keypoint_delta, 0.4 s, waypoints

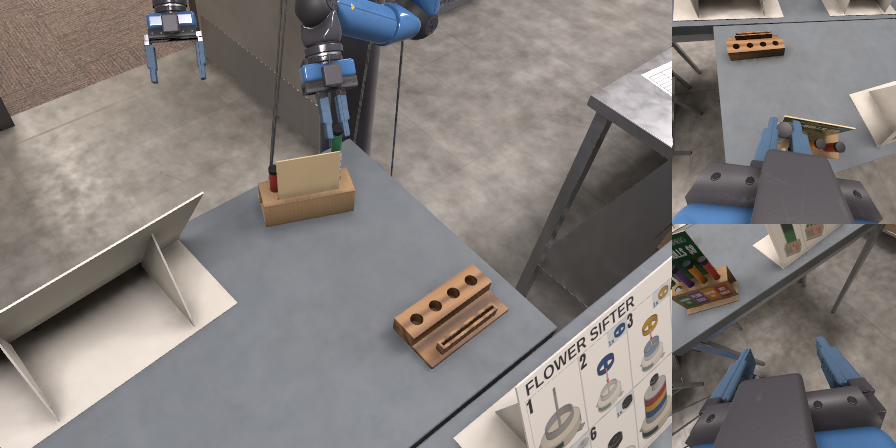R -307 811 1044, 11 70 -70, -99 0 -16, 88. L 21 769 837, 18 71 -68, -97 0 -26, 20. Base. Camera 1853, 2 78 63, 100 -2 0

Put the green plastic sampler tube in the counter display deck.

R500500500 L501520500502500501494500498 B500500500
